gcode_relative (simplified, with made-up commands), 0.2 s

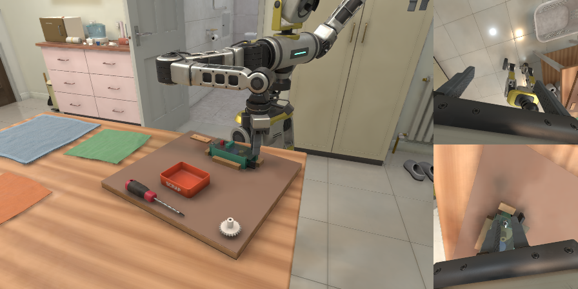R 263 -403 1002, 0 0 -100, 80 -59 0, 21. L 386 265 1375, 0 0 -100, 0 -100 0, 110. Base. Camera 733 -957 1400, -67 57 -47, 65 76 0

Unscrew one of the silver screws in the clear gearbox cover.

T1 G91 G1 X0.0 Y0.0 Z0.0 A0.0 B0.0 C0.0 S0.2
